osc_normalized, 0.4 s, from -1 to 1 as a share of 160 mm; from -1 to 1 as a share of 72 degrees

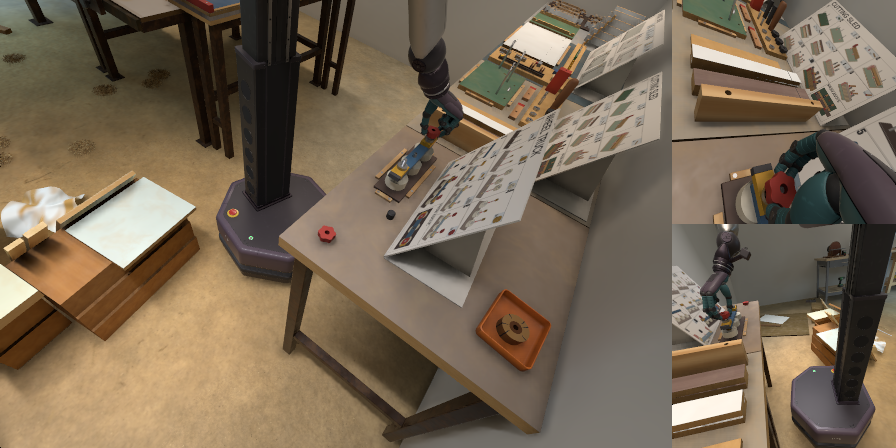R 431 189 923, -2 1 -100, 47 88 0, 31, tips 14 23 124, 23 68 125, 6 69 125, -11 43 55, -22 42 51. Base. Camera 794 -542 1412, -40 48 -78, 61 77 17

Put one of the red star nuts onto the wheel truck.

[0.000, -0.001, 0.000, -0.003, 0.001, -0.023, 0.66, -0.008, -0.039, 0.014, 0.002, 0.016, 0.001, 0.003, 0.013, 0.006, 0.000, 0.000, 0.000, 0.000, 0.000, 0.000, 0.000, 0.000, 0.000]
